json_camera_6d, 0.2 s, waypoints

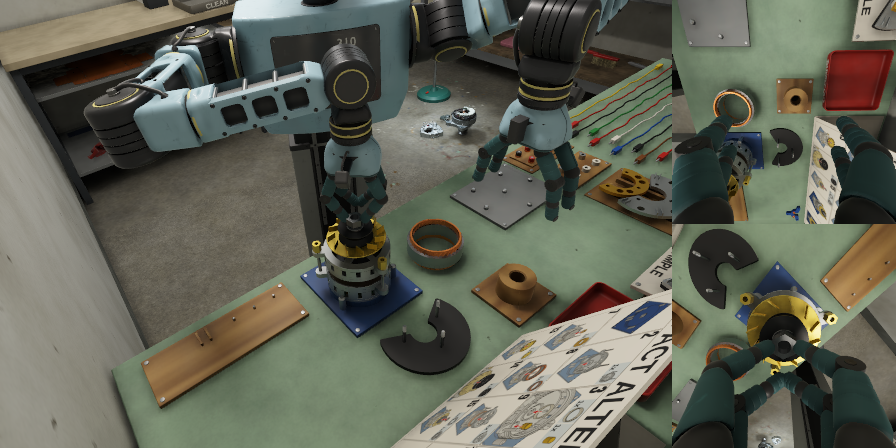R 33 -25 707, 8 75 65, -98 -6 19, 16, tips 19 -16 129, 19 16 130, -19 4 125, -19 -4 125. L 271 -55 633, 9 76 65, 58 49 -65, 108, tips 19 62 131, 19 -62 132, -19 -62 132, -19 62 131. Base. Camera 611, -9 -76 -65
{"right": {"position": [0.033, -0.025, 0.707], "rotation": [-0.181, 0.655, -0.734, -0.980, -0.056, 0.192], "gripper": 0.016, "thumb": [0.019, -0.016, 0.129], "index": [0.019, 0.016, 0.130], "middle": [-0.019, 0.004, 0.125], "ring": [-0.019, -0.004, 0.125]}, "left": {"position": [0.271, -0.055, 0.633], "rotation": [0.810, -0.434, 0.395, 0.580, 0.492, -0.650], "gripper": 0.108, "thumb": [0.019, 0.062, 0.131], "index": [0.019, -0.062, 0.132], "middle": [-0.019, -0.062, 0.132], "ring": [-0.019, 0.062, 0.131]}, "base": [0.000, 0.000, 0.000]}

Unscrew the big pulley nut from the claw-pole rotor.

{"right": {"position": [0.022, -0.024, 0.705], "rotation": [0.483, 0.536, -0.692, -0.871, 0.376, -0.317], "gripper": 0.002, "thumb": [0.019, 0.020, 0.105], "index": [0.019, -0.034, 0.085], "middle": [-0.019, -0.031, 0.092], "ring": [-0.019, 0.031, 0.091]}, "left": {"position": [0.271, -0.055, 0.633], "rotation": [0.810, -0.433, 0.395, 0.580, 0.491, -0.650], "gripper": 0.109, "thumb": [0.019, 0.062, 0.131], "index": [0.019, -0.062, 0.131], "middle": [-0.019, -0.062, 0.131], "ring": [-0.019, 0.062, 0.131]}, "base": [0.000, 0.000, 0.000]}
